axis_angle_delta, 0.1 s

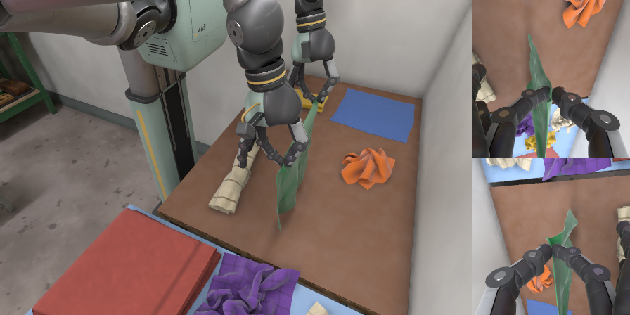R 455 -309 1071, 28 -1 -96, -96 1 -28, 0, tips 0 -7 146, 23 77 145, 0 6 148, -23 87 141. L 454 -81 1071, 29 -14 -95, 96 0 30, 0, tips 0 9 145, 23 -77 145, 0 -7 148, -23 -84 143. Base. Camera 547 -670 1429, -33 63 -70, 89 45 -2

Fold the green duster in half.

right position: 2.6 0.0 -0.2; rotation: -0.08 -0.98 0.16 3.1; thumb: 0.0 1.3 -0.6; index: 0.0 0.0 0.0; middle: 0.0 -2.0 -1.1; ring: 0.0 0.0 0.0
left position: 2.7 0.1 -0.2; rotation: 0.08 -1.00 0.00 3.0; gripper: 0.0; thumb: 0.0 -1.3 -0.6; index: 0.0 0.0 0.0; middle: 0.0 2.3 -1.3; ring: 0.0 -0.5 -0.4
base: 0.0 0.0 0.0
